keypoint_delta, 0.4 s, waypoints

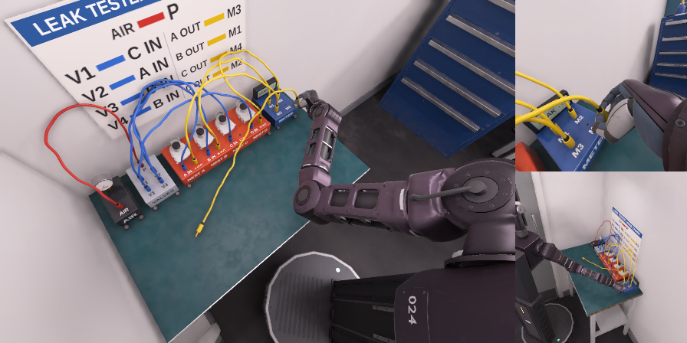R 159 631 603, -62 64 44, 58 0 81, 0, tips 14 30 89, 15 49 92, 5 36 56, -8 34 51, -17 32 47. Base. Camera 1525, 3 89 45, 100 -4 0

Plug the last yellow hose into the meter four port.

R501527499482466515482466515t504520487i505481485m500500501r500500500l500500500 B500500500
